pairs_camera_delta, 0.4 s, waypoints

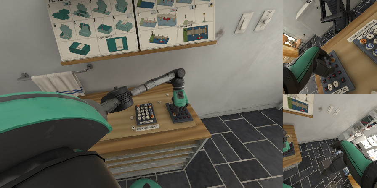R 335 -134 109, 10 75 65, 67 -53 51, 96, tips 15 -12 123, 21 106 124, 4 106 125, -13 107 122, -28 104 102. L 205 99 588, 9 69 72, -8 -72 69, 12, tips 15 -28 124, 16 -65 125, 7 -43 70, -10 -41 63, -22 -40 56. Base. Head 43 34. Camera 1284, -10 -76 -65

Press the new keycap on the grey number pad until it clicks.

R: position x=+0 y=+0 z=+1 | L: position x=+1 y=+15 z=+14 rotation rx=+0.2 ry=-0.1 rz=+0.0 grip=+1 thumb thumb_x=+0 thumb_y=+0 thumb_z=+0 index index_x=-2 index_y=-2 index_z=+1 middle middle_x=-1 middle_y=+0 middle_z=+3 ring ring_x=+0 ring_y=+1 ring_z=+2 little little_x=+1 little_y=+0 little_z=+2 | base forward=+0 left=+0 turn_left=+0.0
